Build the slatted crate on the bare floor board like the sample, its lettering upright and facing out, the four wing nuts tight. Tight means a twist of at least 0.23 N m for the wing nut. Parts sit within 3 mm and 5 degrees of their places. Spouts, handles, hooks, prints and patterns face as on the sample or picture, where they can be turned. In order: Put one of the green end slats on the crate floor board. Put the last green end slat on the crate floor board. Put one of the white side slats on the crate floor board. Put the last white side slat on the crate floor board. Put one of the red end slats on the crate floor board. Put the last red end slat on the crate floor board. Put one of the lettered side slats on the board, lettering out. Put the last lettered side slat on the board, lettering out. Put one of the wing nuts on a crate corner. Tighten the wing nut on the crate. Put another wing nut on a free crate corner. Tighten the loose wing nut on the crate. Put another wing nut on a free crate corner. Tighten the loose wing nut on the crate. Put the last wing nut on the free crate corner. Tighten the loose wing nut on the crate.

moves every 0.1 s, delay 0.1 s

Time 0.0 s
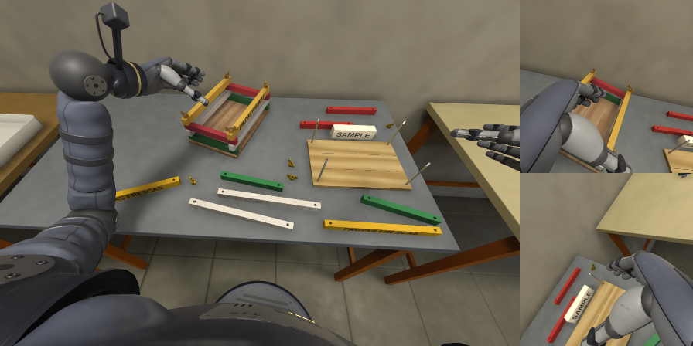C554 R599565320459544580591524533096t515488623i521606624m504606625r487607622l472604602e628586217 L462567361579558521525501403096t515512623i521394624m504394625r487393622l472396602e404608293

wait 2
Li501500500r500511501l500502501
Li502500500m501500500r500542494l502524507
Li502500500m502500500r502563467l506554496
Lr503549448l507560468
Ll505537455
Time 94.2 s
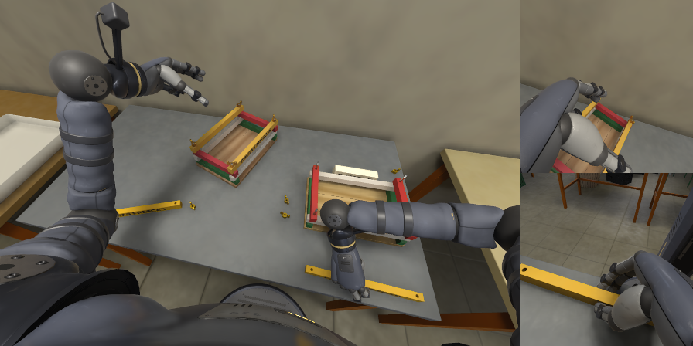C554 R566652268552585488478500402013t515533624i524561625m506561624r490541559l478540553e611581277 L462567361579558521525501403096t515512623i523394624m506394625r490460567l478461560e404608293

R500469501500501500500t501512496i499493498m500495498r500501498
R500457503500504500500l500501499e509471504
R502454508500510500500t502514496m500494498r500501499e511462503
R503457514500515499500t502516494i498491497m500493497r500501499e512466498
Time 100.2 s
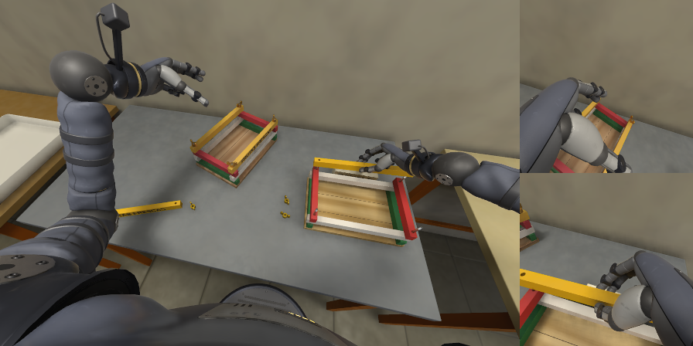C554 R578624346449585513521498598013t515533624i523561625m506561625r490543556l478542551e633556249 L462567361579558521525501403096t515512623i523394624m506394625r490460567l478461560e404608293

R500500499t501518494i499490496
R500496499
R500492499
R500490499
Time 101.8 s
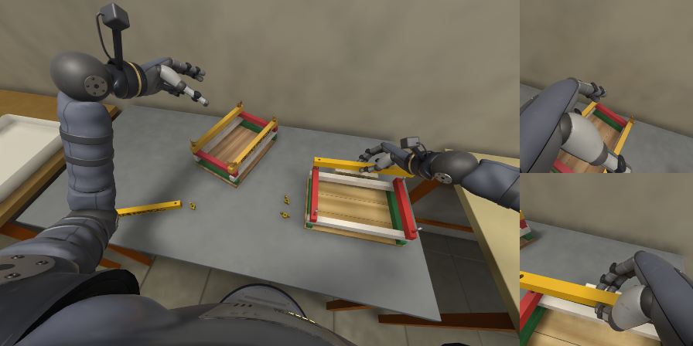C554 R578624346450586513525500597013t514533624i524560625m506561625r490543556l478542551e633556249 L462567361579558521525501403096t515512623i523394624m506394625r490460567l478461560e404608292

Rt503519493i498492497
hold
R500501499
R500497499
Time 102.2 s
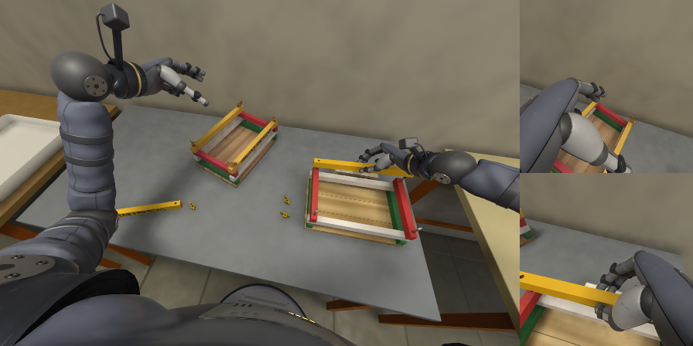C554 R578624346451586513524500597013t514533624i523561625m506561625r490543556l478542551e633556249 L462567361579558521525501403096t515512623i523394624m506394625r490460567l478461560e404608292

R500492499e501494498
R501488500
R500487500
R500492499500500501500
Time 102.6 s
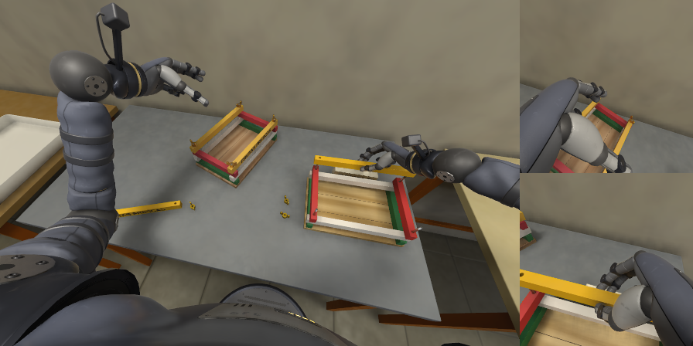C554 R578621345449585513525501597012t514533624i523561625m506561625r490543556l478542551e633554248 L462567361579558521525501403096t515512623i523394624m506394625r490460567l478461560e404608292

R500497500
hold
hold
R500503500501499500500
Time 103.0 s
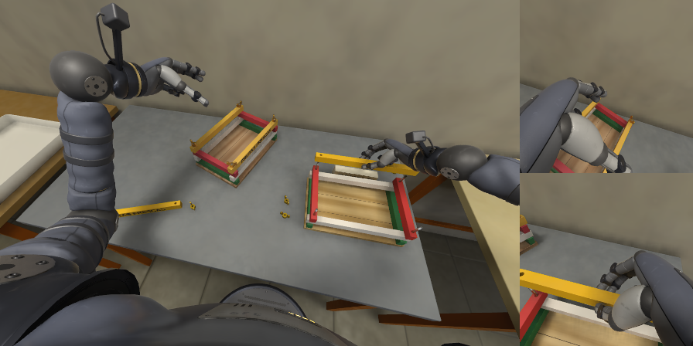C554 R578619345449585513525501597012t514533624i523561625m506561625r490543556l478542551e633554248 L462567361579558521525501403096t515512623i523394624m506394625r490460567l478461560e404608292

R500506499502499501500
R500509499
R500509499501500501500
R500508500
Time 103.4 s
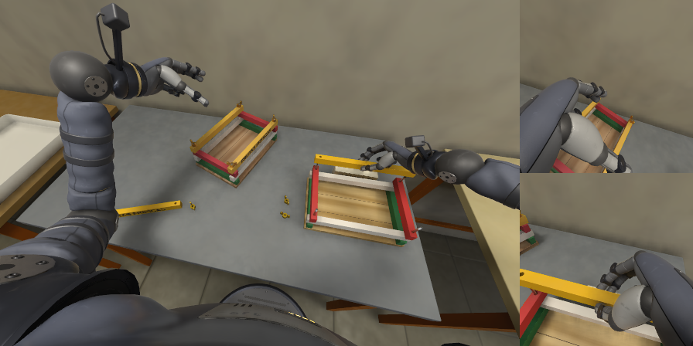C554 R578622345448584514524499597012t514533624i523561625m506561625r490543556l478542551e633556248 L462567361579558521525501403096t515512623i523394624m506394625r490460567l478461560e404608292

R500506500
hold
hold
R500500500
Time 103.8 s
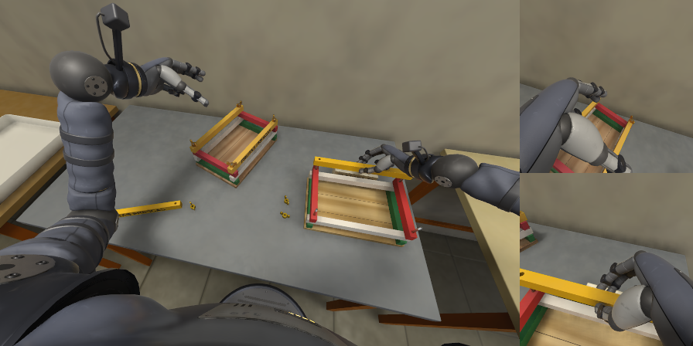C554 R578625345447584514524499597012t514533624i523561625m506561625r490543556l478542551e633556248 L462567361579558521525501403096t515512623i523394624m506394625r490460567l478461560e404608292

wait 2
R499499501499500500500
R499500501498499500500
R500506501498499500500
R500512501
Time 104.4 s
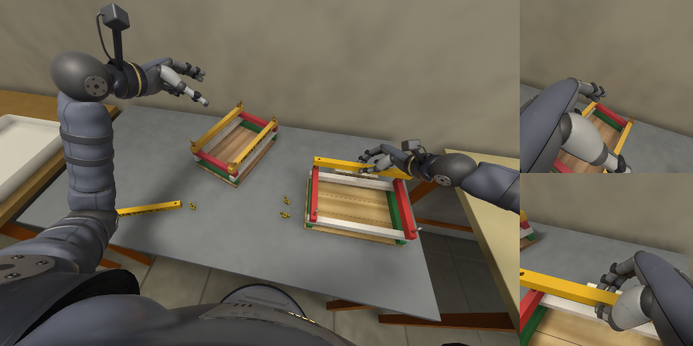C554 R578625345447584512523501597012t514533624i523561625m506561625r490543556l478542551e632556250 L462567361579558521525501403096t515512623i523394624m506394625r490460567l478461560e404608292

R500515499501500500500
R500515499503500499500t503514495i499494498m499494497
R500510499503500499500t501505499i500498499m500498499
Rt500499500i500501500m500501500
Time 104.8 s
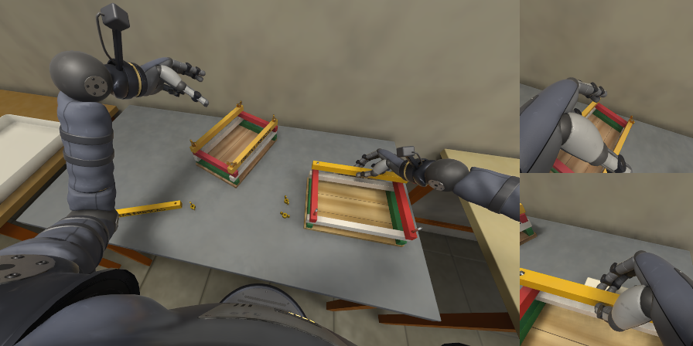C554 R578631345448584513523499597013t514533624i523561625m506561624r490543556l478542551e632560250 L462567361579558521525501403096t515512623i523394624m506394625r490460567l478461560e404608292

Rt500498500i500502500m500502500
Rt500497500i500503500m500503500
Rt500496500i500504500m500504500
Rt500494500i500505500m500505500r500500503l501498503
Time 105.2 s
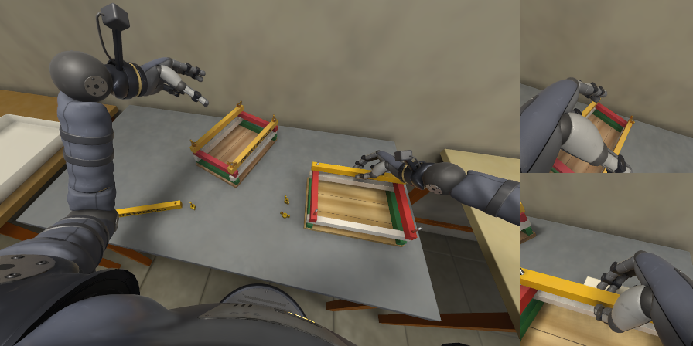C554 R578631345448584514523498597019t514530624i524564625m506564625r490543556l478542551e632560250 L462567361579558521525501403096t515512623i523394624m506394625r490460567l478461560e404608292

Rr500499504l500498504
Rt501497500i500503500r500498507l500498508
Rm500501501r500499504l500499507
Rr499500503l501500507
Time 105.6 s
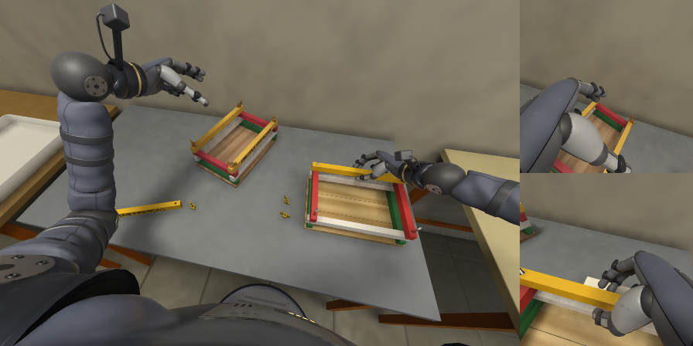C554 R578631345448584514523498597029t514525624i524569625m506569625r490541562l478539557e632560250 L462567361579558521525501403096t515512623i523394624m506394625r490460567l478461560e404608292

Rr500500502l501500504
Rr500500502l501500502
Rr500500502
Rr500499501
R500500500r500499501 L499501500t500496501i500507501m500504500
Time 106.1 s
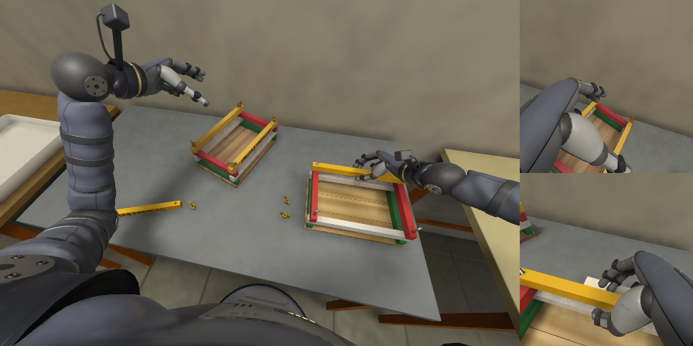C554 R578631345448584514523498597029t515524624i524569625m506569626r490541566l479539562e632560250 L462567361579558521525501403096t515512623i523394624m506394625r490460567l478461560e404608292

R500495500l500500499 L495505499500500501500t500488501i500515501m500512500
R501488500501500500500 L490510498i500514501m500512500
R502481502503501496500l500500498 L480520496499501503500t500487500i501511500m500512500
R503477505506501490500 L470529493498501505500t500488500i501511500m500512500
